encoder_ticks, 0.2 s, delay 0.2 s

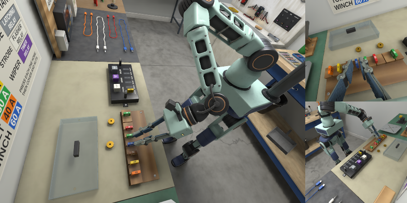R joints 33 70 70 126 -133 78 -64, 584 112 959, 73 -13 -67, -18 -98 0, 22. Torso joints 416. Base. Camera 722 289 1445, -40 -50 -77, -90 38 21
2427,2841,2847,3483,537,2932,1316,22,416,0,0,2048

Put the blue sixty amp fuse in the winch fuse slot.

2427,2846,2839,3480,526,2925,1317,22,416,0,0,2048
